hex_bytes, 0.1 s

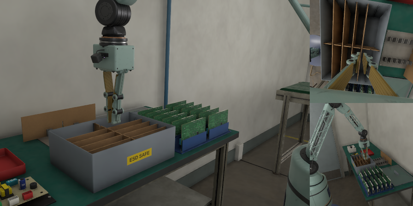R -134 273 896, -1 100 0, -72 -1 69, 12. Base. Camera 1160, 1 24 97, 100 -2 0

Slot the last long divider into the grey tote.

8068E27A77F4804800EE8800800800
